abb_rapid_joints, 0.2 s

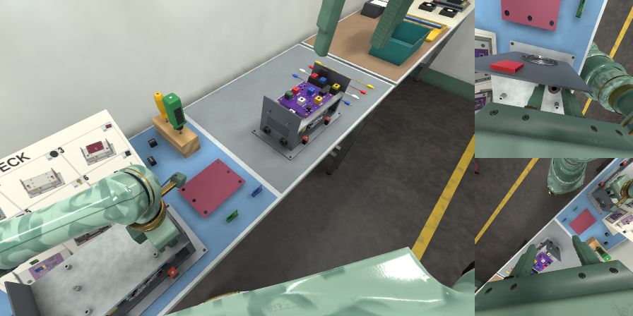R joints 132 51 -93 113 -105 133 -162, 350 -224 513, 0 0 -100, 1 100 0, 70. L joints 49 33 -75 124 96 -123 65, 303 102 133, 0 -2 -100, -87 -49 1, 32. Torso joints 416. Base. Camera 112 -18 645, 58 -14 -80, -24 -97 0
T_ROB_R: MoveAbsJ [132.4,50.7,-93.0,112.9,-104.8,132.5,-162.0], vmax, fine, tool0;
T_ROB_R: g_MoveTo 70.0;
T_ROB_L: MoveAbsJ [49.1,32.8,-75.3,124.4,96.2,-123.5,65.3], vmax, fine, tool0;
T_ROB_L: g_MoveTo 32.3;
Set_torso [416.5];
Set_base [0.0,0.0,0.0];

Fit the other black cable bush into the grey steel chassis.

T_ROB_R: MoveAbsJ [127.1,50.8,-91.5,114.9,-106.4,128.3,-146.1], vmax, fine, tool0;
T_ROB_R: g_MoveTo 30.1;
T_ROB_L: MoveAbsJ [53.2,33.6,-75.9,127.2,101.4,-125.1,68.7], vmax, fine, tool0;
Set_base [-0.1,0.0,0.0];
